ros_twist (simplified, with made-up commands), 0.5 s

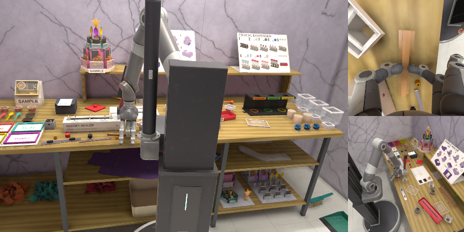R 374 271 13, -1 0 -100, -100 2 1, 9, tips 0 -19 158, 30 114 166, 0 14 160, -30 116 164. Base. Camera -1008 149 739, 91 -8 -40, -6 -100 7

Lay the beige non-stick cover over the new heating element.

twist: {linear: {x: 0.001, y: 0.003, z: 0.173}, angular: {x: 0.00, y: -0.01, z: -0.03}}
gripper: {position: 0.005}
thumb: {thumb_x: 0.000, thumb_y: 0.000, thumb_z: 0.000}
index: {index_x: 0.000, index_y: -0.002, index_z: 0.001}
middle: {middle_x: 0.000, middle_y: 0.000, middle_z: 0.000}
ring: {ring_x: 0.000, ring_y: 0.000, ring_z: 0.000}
cmd_vel: {linear: {x: 0.000, y: 0.000}, angular: {z: 0.000}}
